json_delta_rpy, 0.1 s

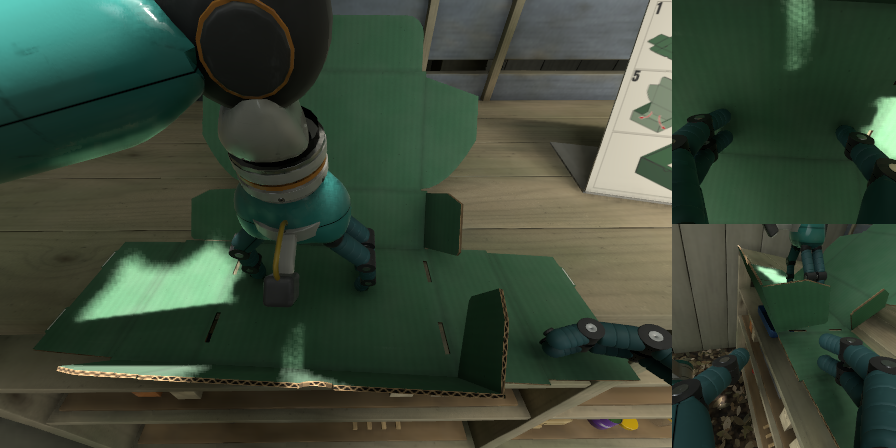R 253 -173 808, 44 85 -29, 89 -36 29, 66, tips 0 -42 146, 12 41 147, -12 41 147. L 383 30 800, 20 -3 -98, 5 100 -2, 101, tips 0 60 146, 12 -58 146, -12 -58 146. Base. Head 0 42. Camera 191 0 1043, 74 0 -67, 0 -100 0

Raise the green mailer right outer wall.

{"right": {"position": {"x": -3.8, "y": -2.5, "z": -2.7}, "rotation": {"roll": -1.4, "pitch": -4.7, "yaw": 1.6}, "grip": 0.52}, "left": {"grip": 0.68}}
